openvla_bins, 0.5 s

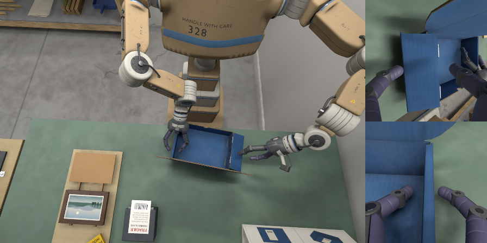R -37 125 794, -17 93 33, -98 -19 5, 34, tips 0 -26 146, 0 25 147. L 258 135 690, -66 37 65, -75 -35 -56, 65, tips 0 41 146, 0 -41 147. Base. Camera 824, 1 -29 -96

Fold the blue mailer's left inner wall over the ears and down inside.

127 128 128 128 128 128 46 128 132 128 128 123 128 131 132 140 139 112 139 132 128 128 128 128 128 128 128 128 128
